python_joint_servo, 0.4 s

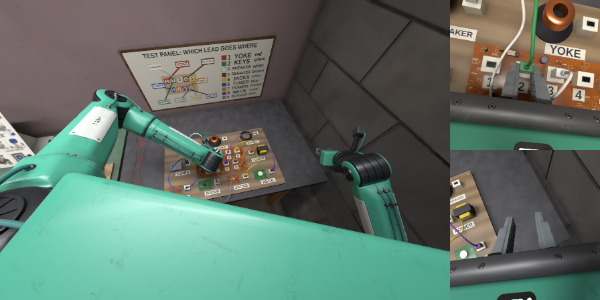R joints 0 35 -7 138 19 -86 -158, 499 -304 239, 70 0 -71, 10 -99 10, 30. L joints 72 31 -122 114 23 -84 130, 501 171 48, 56 24 -79, 39 -92 -1, 17. Torso joints 780. Base. Camera 123 13 737, 52 11 -85, 20 -98 0
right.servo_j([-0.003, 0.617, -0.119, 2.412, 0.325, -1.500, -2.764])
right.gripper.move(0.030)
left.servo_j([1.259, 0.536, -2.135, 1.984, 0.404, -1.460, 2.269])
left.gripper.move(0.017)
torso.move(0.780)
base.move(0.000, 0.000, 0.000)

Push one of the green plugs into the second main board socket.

left.servo_j([1.260, 0.536, -2.135, 1.985, 0.405, -1.460, 2.268])
left.gripper.move(0.030)
